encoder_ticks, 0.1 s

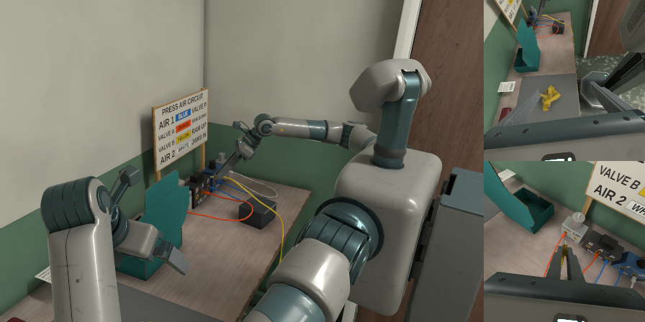R joints 73 61 -70 105 -100 58 6, 698 -304 1011, 49 38 -79, 60 -80 -1, 12. L joints 9 73 35 125 126 -101 153, 367 386 1186, 16 -62 -77, -97 -26 0, 128. Torso joints 727. Base. Camera -88 813 1649, 48 -78 -39, -84 -54 5
2875,2744,1246,3237,912,2709,2111,12,2151,2878,2443,3467,3486,895,3786,128,727,0,0,2048

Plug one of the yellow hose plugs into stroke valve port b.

2838,2722,1231,3192,784,2678,2249,0,2151,2878,2443,3467,3486,894,3786,128,727,0,0,2048
